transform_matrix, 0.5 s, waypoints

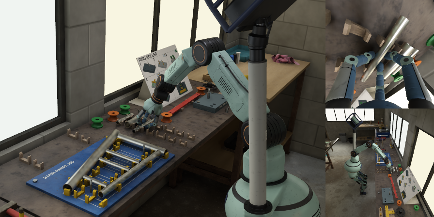R 602 -230 848, 41 0 -91, 91 0 41, 24, tips 0 -21 148, 16 11 147, -16 10 148. Base. Camera -382 1378 1707, 45 -81 -38, -86 -51 7
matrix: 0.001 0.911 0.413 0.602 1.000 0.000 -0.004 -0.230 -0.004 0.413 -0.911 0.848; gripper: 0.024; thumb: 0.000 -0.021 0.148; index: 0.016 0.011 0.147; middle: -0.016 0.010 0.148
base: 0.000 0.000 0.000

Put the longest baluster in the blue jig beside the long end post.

matrix: 0.002 0.911 0.413 0.602 1.000 0.000 -0.004 -0.230 -0.004 0.413 -0.911 0.848; gripper: 0.006; thumb: 0.000 -0.012 0.142; index: 0.011 0.005 0.143; middle: -0.011 0.004 0.143
